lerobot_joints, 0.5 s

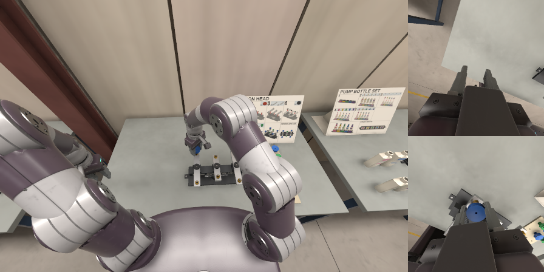R joints -28 31 22 86 0 42 -19, 443 17 141, -1 -1 -100, 74 -68 0, 40. L joints 43 14 13 118 0 35 -26, 297 414 189, -1 0 -100, 30 -96 0, 40. Torso joints 764. Base. Camera 18 -2 784, 63 -3 -78, -5 -100 0
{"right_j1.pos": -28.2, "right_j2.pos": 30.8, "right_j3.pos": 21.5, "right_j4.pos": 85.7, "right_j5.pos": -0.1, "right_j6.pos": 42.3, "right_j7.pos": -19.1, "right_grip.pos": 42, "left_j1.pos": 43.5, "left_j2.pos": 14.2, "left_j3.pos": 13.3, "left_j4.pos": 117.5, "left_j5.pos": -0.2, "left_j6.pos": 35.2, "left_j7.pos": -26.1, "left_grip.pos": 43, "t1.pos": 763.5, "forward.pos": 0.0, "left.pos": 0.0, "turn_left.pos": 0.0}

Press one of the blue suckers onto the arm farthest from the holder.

{"right_j1.pos": -28.1, "right_j2.pos": 31.2, "right_j3.pos": 21.9, "right_j4.pos": 85.7, "right_j5.pos": -0.2, "right_j6.pos": 41.7, "right_j7.pos": -19.2, "right_grip.pos": 32, "left_j1.pos": 43.4, "left_j2.pos": 14.2, "left_j3.pos": 13.3, "left_j4.pos": 117.6, "left_j5.pos": -0.2, "left_j6.pos": 35.2, "left_j7.pos": -26.0, "left_grip.pos": 43, "t1.pos": 763.4, "forward.pos": -0.2, "left.pos": -0.1, "turn_left.pos": 0.0}
